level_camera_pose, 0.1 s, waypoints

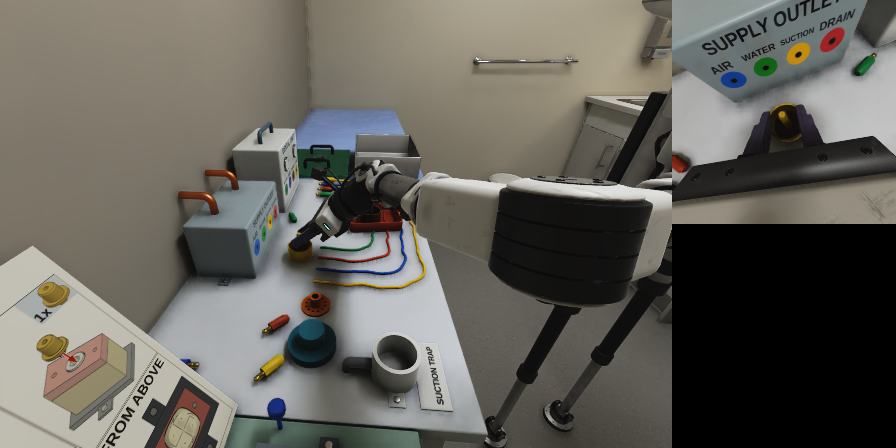R -84 383 574, -72 67 18, 24 0 97, 34. Camera 438, -1 52 85, 100 1 0
R479596393428567518524500597034

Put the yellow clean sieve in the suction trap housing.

R479596393428567518524500597008
